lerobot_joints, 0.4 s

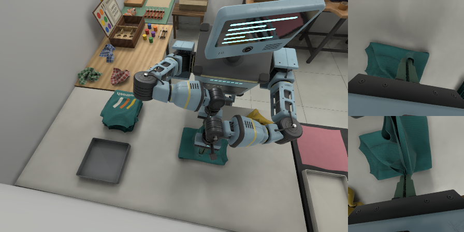R joints 141 22 -100 129 -81 83 104, 355 -68 940, 12 -9 -99, -1 -100 9, 3. L joints 117 4 -79 87 81 -95 -99, 502 -65 937, 11 -10 -99, 1 -100 10, 4. Torso joints 368. Base. Camera 801 -120 1741, -50 -13 -86, -20 98 -3
{"right_j1.pos": 141.3, "right_j2.pos": 22.0, "right_j3.pos": -100.4, "right_j4.pos": 128.7, "right_j5.pos": -80.9, "right_j6.pos": 82.6, "right_j7.pos": 104.1, "right_grip.pos": 3, "left_j1.pos": 116.6, "left_j2.pos": 4.4, "left_j3.pos": -78.5, "left_j4.pos": 86.7, "left_j5.pos": 80.5, "left_j6.pos": -94.6, "left_j7.pos": -98.5, "left_grip.pos": 4, "t1.pos": 368.5, "forward.pos": 0.0, "left.pos": 0.0, "turn_left.pos": 0.0}

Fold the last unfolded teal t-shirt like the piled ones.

{"right_j1.pos": 141.3, "right_j2.pos": 22.0, "right_j3.pos": -100.4, "right_j4.pos": 128.7, "right_j5.pos": -80.9, "right_j6.pos": 82.6, "right_j7.pos": 104.1, "right_grip.pos": 0, "left_j1.pos": 116.6, "left_j2.pos": 4.4, "left_j3.pos": -78.5, "left_j4.pos": 86.7, "left_j5.pos": 80.5, "left_j6.pos": -94.6, "left_j7.pos": -98.5, "left_grip.pos": 6, "t1.pos": 368.5, "forward.pos": 0.0, "left.pos": -0.7, "turn_left.pos": 0.0}
